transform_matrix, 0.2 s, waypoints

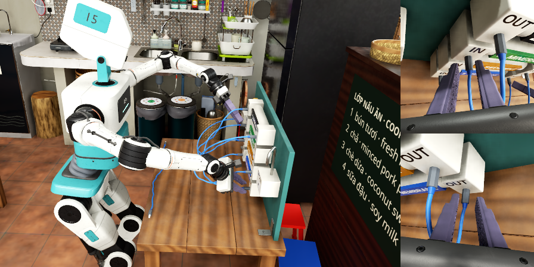R 655 -159 82, 57 47 -67, 0 -82 -58, 28. L 646 151 243, 61 -42 -67, 6 -82 57, 28. Base. Camera 493 -1317 885, -2 90 -44, 100 4 4
right matrix: 0.823 -0.003 0.568 0.655 -0.329 -0.817 0.473 -0.159 0.462 -0.576 -0.674 0.082; gripper: 0.028
left matrix: 0.790 0.061 0.610 0.646 0.387 -0.822 -0.419 0.151 0.476 0.567 -0.673 0.243; gripper: 0.028
base: 0.000 0.000 0.000

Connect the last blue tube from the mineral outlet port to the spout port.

right matrix: 0.806 -0.093 0.584 0.635 -0.394 -0.821 0.414 -0.186 0.441 -0.564 -0.698 0.094
left matrix: 0.764 0.156 0.627 0.622 0.449 -0.825 -0.342 0.176 0.464 0.542 -0.701 0.253
